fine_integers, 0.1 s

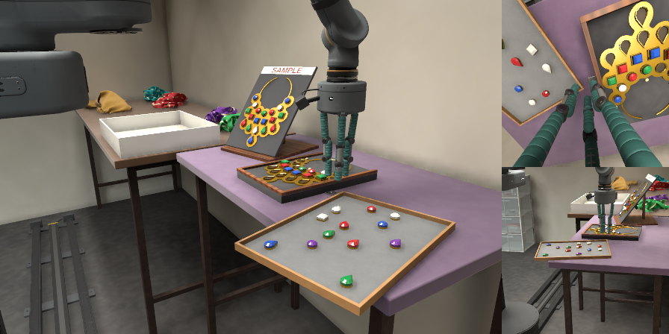R 647 -51 61, -1 0 -100, -41 91 1, 27. Camera 98 -652 325, 46 84 -30, 87 -49 -3
64688,-5143,6094,6557,-30600,-66,2743

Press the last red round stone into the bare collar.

64407,-10318,5218,5019,-30906,-75,2742
